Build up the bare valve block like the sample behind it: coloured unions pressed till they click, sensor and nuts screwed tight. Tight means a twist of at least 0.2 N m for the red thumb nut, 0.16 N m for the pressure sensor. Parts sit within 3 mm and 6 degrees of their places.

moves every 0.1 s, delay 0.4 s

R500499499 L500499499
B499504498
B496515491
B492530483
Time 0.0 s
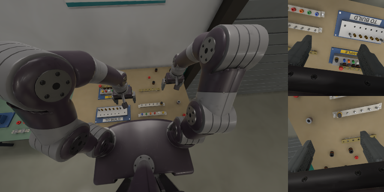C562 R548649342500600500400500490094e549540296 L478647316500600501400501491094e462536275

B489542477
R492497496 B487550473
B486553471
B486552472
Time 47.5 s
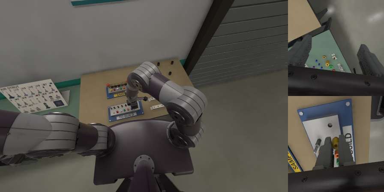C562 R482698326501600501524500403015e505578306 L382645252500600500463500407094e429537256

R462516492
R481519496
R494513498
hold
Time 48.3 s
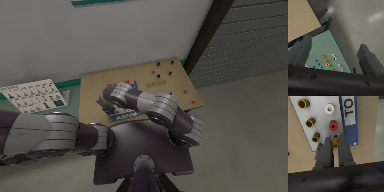C562 R442704317500600500524500403015e486595298 L382645252500600501463500407094e430537256

R502504500
R502506500
R501507499
R501505499
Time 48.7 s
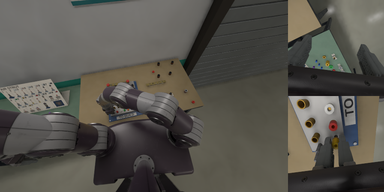C562 R442704317500600500524500403015e486595298 L382645252500600501463501407094e430537257

hold
hold
hold
hold
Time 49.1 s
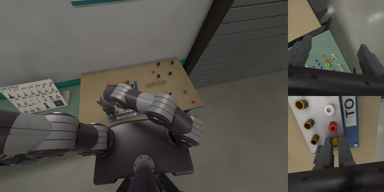C562 R442706317500600500524500403015e485597299 L382645252500600501463501407094e429537257

hold
hold
R502499500
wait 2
R501504500
R501509500
R501510500
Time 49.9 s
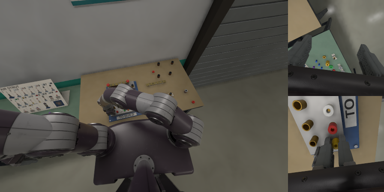C562 R442707317500600500524500403015e485598299 L382645252500600501463501407094e430537257

R501511500
R501505500
R501499500
R502497500
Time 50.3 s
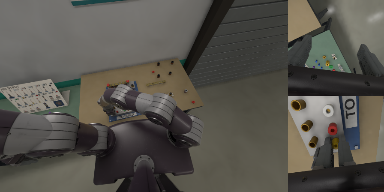C562 R442708317500600500524500403015e484599299 L382645252500600501463501407094e429537257

hold
hold
hold
R502499500
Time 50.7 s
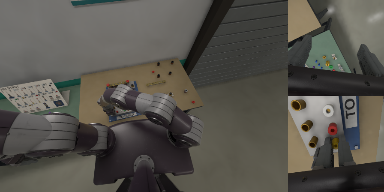C562 R442708317500600500524500403015e485599299 L382645252500600501463501407094e430537256

hold
hold
hold
R501499500
hold
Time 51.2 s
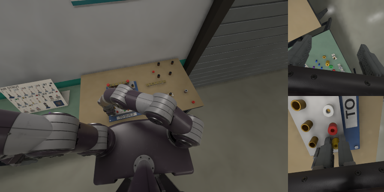C562 R442708317500600500524500403015e485599299 L382645252500600501463501407094e430537257

hold
hold
R501499500500500500510
R501499500500500500509
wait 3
R501493500
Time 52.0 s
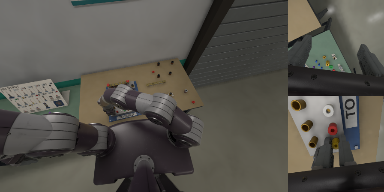C562 R442708317500600500524500403025e485599299 L382645252500600501463501407094e430537257

R501483500
R508471502
R519461507
R535466515
R551481522
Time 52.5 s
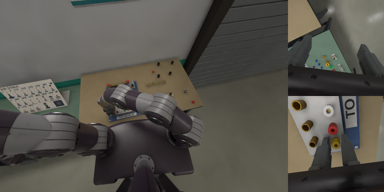C562 R442707317500600500524500403024e485598299 L382645252500600501463501407094e430537256

R559493526
R561500527
R561503527
R561503527
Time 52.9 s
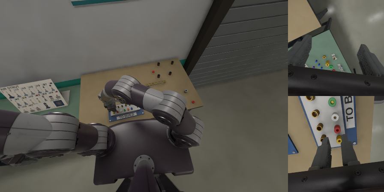C562 R450693321499600500524500403024e492584300 L382645252500600501463501407094e430537257

R561503527
R561503527
R562504526
R560505526
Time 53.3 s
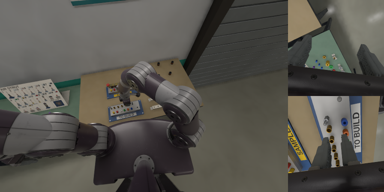C562 R476692333499600500524500403024e505577308 L382645252500600501463501407094e429537256

R554511523
R546519519
R534525514
R520529508
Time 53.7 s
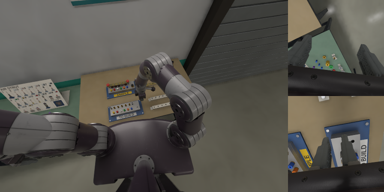C562 R502694345499600500524500403024e520575318 L382645252500600501463501407094e429537256

R509528504
R504522501
R502513499
R501505499
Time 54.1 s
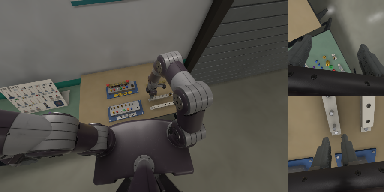C562 R521701354499600499524500403024e531581326 L381645252500600501463501407094e429537256

hold
hold
hold
R500500499
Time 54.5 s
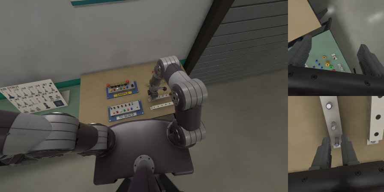C562 R523711355500600500524500403024e532589330 L382645252500600501463500407094e429537256

R500500498
R500499498
hold
hold
R501500499
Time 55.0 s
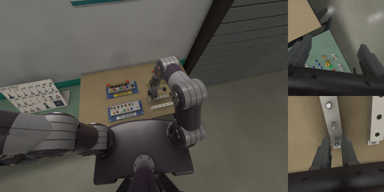C562 R523712355500600500524500403024e532590330 L382645252500600500463500407094e429537256

hold
hold
R501499500500500500476
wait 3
R501500499
hold
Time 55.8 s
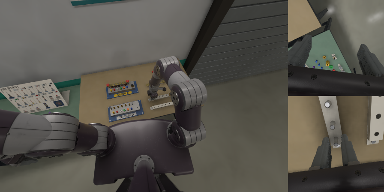C562 R523712354500600500524500403024e531590330 L382645252500600500463500407094e429537256

hold
hold
R501494499
R501484499
R497469499
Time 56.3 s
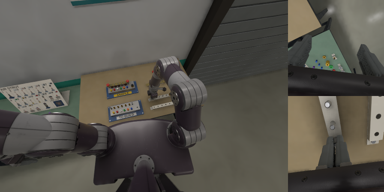C562 R523712354500600500524500403007e531590330 L382645252500600501463500407094e429537256

R491455497
R479453492
R461462486
R448475482
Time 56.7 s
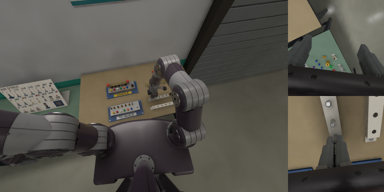C562 R523708354500600500524500403007e532587328 L382645252500600500463500407094e429537256

R442487481
R439494480
R438496480
R439496479
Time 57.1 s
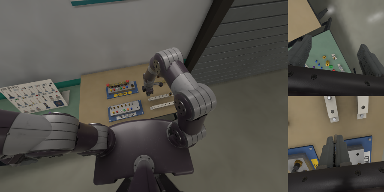C562 R510689350501600501524501403007e527572320 L381645252500600500463500407094e429537257

R439496479
R439496480
R438496480
R442504480
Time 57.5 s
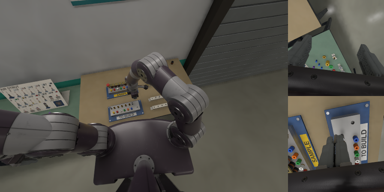C562 R483686341501600500524500403007e513572312 L382645252500600500463500407094e429537256

R448517482
R463524487
R481525493
R494519498
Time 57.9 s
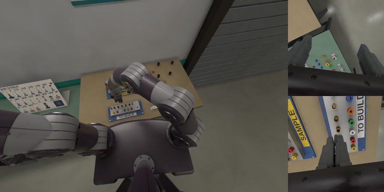C562 R456684332501600500524500403007e498577306 L382645252500600500463500407094e429537256

hold
R501501499
hold
hold
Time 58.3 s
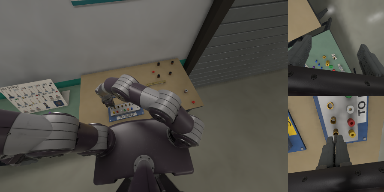C562 R443693328501600500524500403007e489590303 L382645252500600501463501407094e430537257

hold
hold
R502501500
R502503500
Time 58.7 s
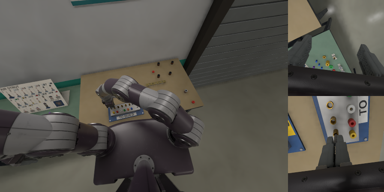C562 R442695328500600500524500403007e488591304 L382645252500600501463500407094e430537257

R501504500
R500505500
R501505500
R501505500
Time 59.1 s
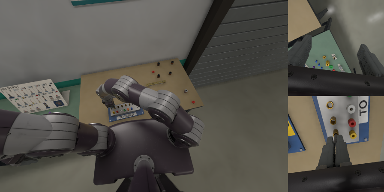C562 R443696328500600500524500403007e488591304 L382645252500600501463500407094e430537256

R501505500
R501504500
R501504499
R501505499
